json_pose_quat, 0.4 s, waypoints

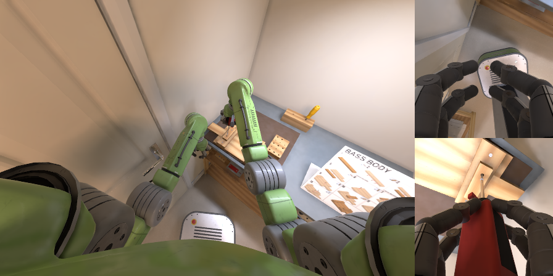R 602 -69 222, 26 1 -97, 6 100 3, 10, tips 20 -10 143, 18 16 145, -18 25 146, -18 -21 145. L 444 86 119, 0 0 -100, -25 -97 0, 14, tips 18 15 147, 18 -15 147, -18 -15 147, -18 15 147. Base. Camera 104 7 793, 55 5 -83, 10 -100 0
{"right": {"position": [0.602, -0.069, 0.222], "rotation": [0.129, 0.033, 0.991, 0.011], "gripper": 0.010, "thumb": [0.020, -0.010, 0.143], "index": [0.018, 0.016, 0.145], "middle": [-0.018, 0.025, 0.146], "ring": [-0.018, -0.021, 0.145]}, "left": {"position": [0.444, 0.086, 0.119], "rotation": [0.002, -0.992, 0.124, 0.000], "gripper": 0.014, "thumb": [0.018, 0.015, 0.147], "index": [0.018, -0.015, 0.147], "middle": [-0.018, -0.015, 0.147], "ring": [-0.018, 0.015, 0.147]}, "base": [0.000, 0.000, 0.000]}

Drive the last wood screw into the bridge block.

{"right": {"position": [0.602, -0.069, 0.211], "gripper": 0.000, "thumb": [0.018, 0.013, 0.129], "index": [0.018, -0.024, 0.119], "middle": [-0.017, -0.018, 0.123], "ring": [-0.017, 0.022, 0.120]}, "left": {"position": [0.444, 0.087, 0.119]}}
